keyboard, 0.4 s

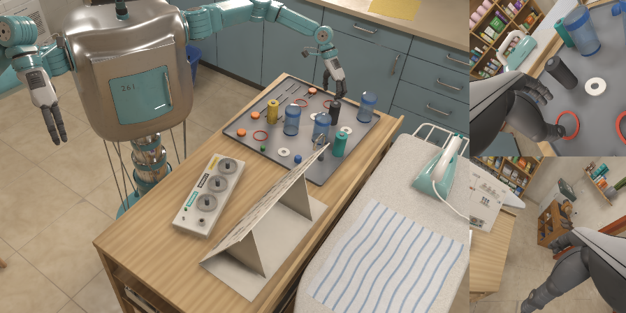R -430 699 792, 0 100 0, 43 0 -90, 96, tips 15 -12 123, 21 106 124, 4 106 125. L 378 1068 1389, -1 100 0, -56 0 83, 51, tips 15 -14 124, 24 -80 125, 6 -80 125. Base. Camera 1142, 0 72 70, 100 0 0

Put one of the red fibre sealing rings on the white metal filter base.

L> d3 f29 w3 q4 z5
